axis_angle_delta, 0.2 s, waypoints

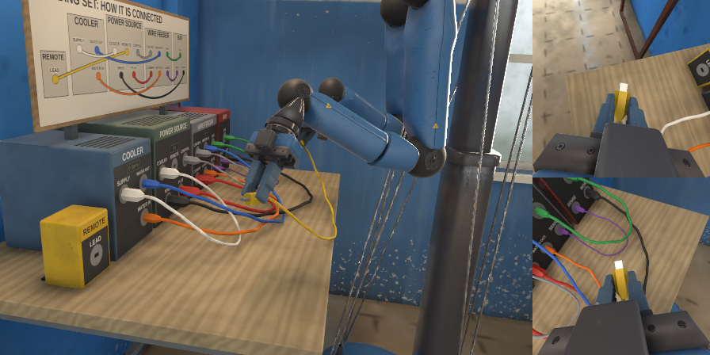R 343 -177 189, 40 -53 -75, -80 -59 -2, 22. L 363 432 190, 22 61 -76, 91 -41 -7, 22. Base. Camera 217 1180 427, 16 -95 -26, -98 -18 5

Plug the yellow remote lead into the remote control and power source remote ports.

right position: 3.1 3.8 1.3; rotation: 0.13 0.10 0.99 7.6; gripper: 0.0
left position: 2.9 0.8 1.3; rotation: -0.20 0.00 -0.98 7.7; gripper: 0.0
